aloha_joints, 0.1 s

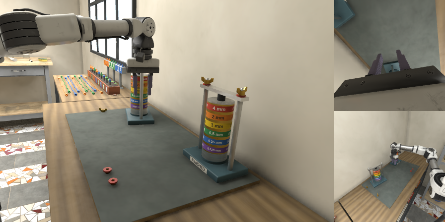R joints 52 105 -87 87 -75 94 -56, 793 -72 1063, 1 0 -100, -100 -3 -1, 39. Torso joints 674. Base. Camera 698 -916 1264, 21 93 -30, 98 -20 5
[0.914, 1.838, -1.512, 1.516, -1.307, 1.634, -0.978, 0.36, 0.674, 0.000, 0.000, 0.000]

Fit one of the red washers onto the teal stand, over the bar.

[1.030, 1.807, -1.524, 1.574, -1.336, 1.610, -1.042, 0.36, 0.674, 0.000, 0.000, 0.000]
